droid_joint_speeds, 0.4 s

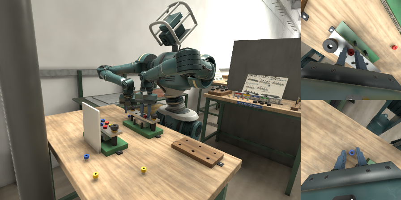R joints 76 45 -101 136 -96 97 48, 226 -188 51, -25 -24 -94, -71 71 0, 31. L joints 100 19 -107 127 -91 74 -43, 282 33 101, 0 0 -100, 50 -87 0, 26. Torso joints 433. Base. Camera 854 651 402, -68 -69 -25, -72 69 5

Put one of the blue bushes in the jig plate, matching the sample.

[-0.09, -0.02, -0.07, -0.06, -0.14, -0.06, -0.02, 0.72, 0.00, 0.00, 0.00, 0.00, 0.00, 0.00, 0.00, 0.77, 0.000, 0.000, 0.000, 0.000]
